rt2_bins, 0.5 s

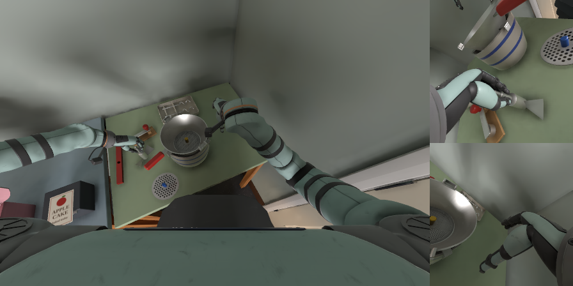R 428 -11 234, 20 6 -98, 95 26 20, 81, tips 13 -10 103, 18 89 104, 3 90 105. L 378 339 75, 0 0 -100, -50 87 0, 5, tips 13 -30 105, 20 -47 105, 5 -48 106. Base. Camera 94 2 640, 49 0 -87, 0 -100 0

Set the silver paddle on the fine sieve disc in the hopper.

0 128 128 128 128 128 128 0 128 128 128 128 128 128 128 128 128 128 128 195 128 128 128 255 128 126 127 128 128 128 128 128 128 128 128 128
